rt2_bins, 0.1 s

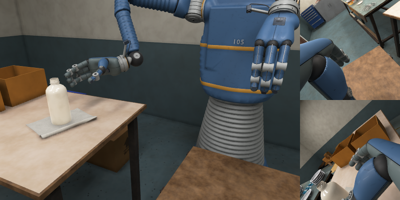R 716 -602 926, 96 3 -27, 3 -100 0, 121, tips 27 1 198, 37 148 200, 7 148 199, -22 148 194. L 584 156 988, 0 0 -100, -100 0 0, 154, tips 26 17 196, 37 -167 198, 7 -168 200, -22 -169 194. Camera 1422 197 1209, -80 -47 -37, -50 86 -2

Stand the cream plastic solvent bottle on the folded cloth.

0 127 128 128 128 128 128 54 128 128 128 128 128 128 128 128 128 128 128 128 128 128 128 128 128 128 0 128 128 128 128 128 128 128 128 128 128 128 128
